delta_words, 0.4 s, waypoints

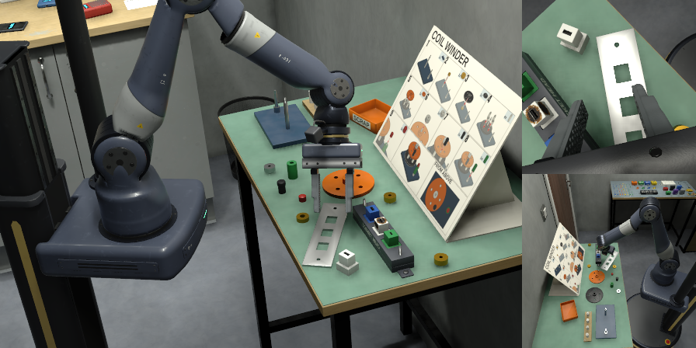R 46 898 1391, -8 87 -49, -99 1 17, 50. Base. Camera 968, -5 50 86, 99 10 0

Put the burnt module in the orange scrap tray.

R right 73 up 11 near 22 tipnear 9 ccw 21 close 9 B500500500
